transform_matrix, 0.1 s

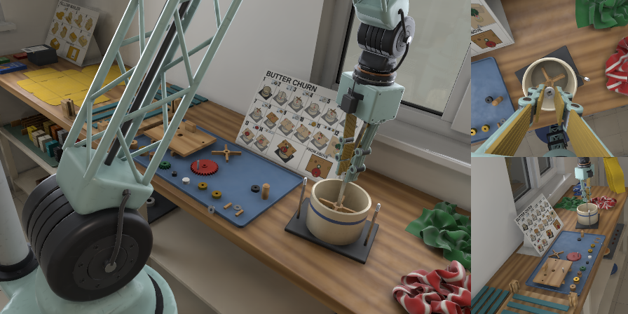R 659 -122 204, -1 0 -100, -42 -91 0, 22. Base. Camera -148 -395 716, 67 53 -53, 65 -76 7
matrix: 0.909 -0.417 -0.012 0.659 -0.417 -0.909 0.002 -0.122 -0.012 0.004 -1.000 0.204; gripper: 0.022
base: 0.000 0.000 0.000

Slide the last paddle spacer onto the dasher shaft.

matrix: 0.908 -0.418 -0.009 0.659 -0.418 -0.908 0.002 -0.122 -0.009 0.002 -1.000 0.197; gripper: 0.000
